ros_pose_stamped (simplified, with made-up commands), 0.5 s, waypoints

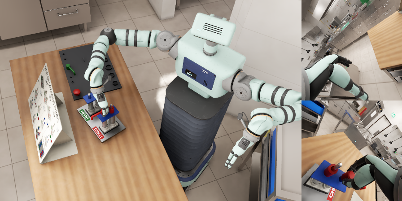R 509 -264 185, 3 -2 -100, 49 87 0, 19, tips 14 21 104, 18 53 105, 3 53 105. L 418 375 366, 0 0 -100, -100 0 0, 81, tips 13 10 103, 18 -89 104, 3 -90 105. Base. Camera 1137 425 1544, -49 -33 -81, -62 78 6
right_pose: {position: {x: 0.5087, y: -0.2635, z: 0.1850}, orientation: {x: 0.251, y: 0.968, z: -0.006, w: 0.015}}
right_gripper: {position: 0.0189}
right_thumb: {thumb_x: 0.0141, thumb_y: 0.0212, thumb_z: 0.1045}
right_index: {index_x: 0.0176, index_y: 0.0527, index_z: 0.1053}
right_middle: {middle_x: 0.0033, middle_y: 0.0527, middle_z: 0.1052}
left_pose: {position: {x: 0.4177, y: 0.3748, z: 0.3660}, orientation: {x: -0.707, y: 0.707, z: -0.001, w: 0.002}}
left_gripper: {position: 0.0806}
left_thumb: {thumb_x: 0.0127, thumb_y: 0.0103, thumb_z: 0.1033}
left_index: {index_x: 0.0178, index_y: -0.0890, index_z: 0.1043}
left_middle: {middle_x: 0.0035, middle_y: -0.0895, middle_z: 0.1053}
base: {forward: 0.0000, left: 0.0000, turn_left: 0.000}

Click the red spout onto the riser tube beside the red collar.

right_pose: {position: {x: 0.5088, y: -0.2636, z: 0.1854}, orientation: {x: 0.251, y: 0.968, z: -0.006, w: 0.015}}
right_gripper: {position: 0.0224}
right_thumb: {thumb_x: 0.0139, thumb_y: 0.0201, thumb_z: 0.1045}
right_index: {index_x: 0.0178, index_y: 0.0552, index_z: 0.1056}
right_middle: {middle_x: 0.0031, middle_y: 0.0550, middle_z: 0.1055}
left_pose: {position: {x: 0.4177, y: 0.3751, z: 0.3658}, orientation: {x: -0.707, y: 0.707, z: 0.000, w: 0.000}}
base: {forward: 0.0001, left: 0.0004, turn_left: 0.000}
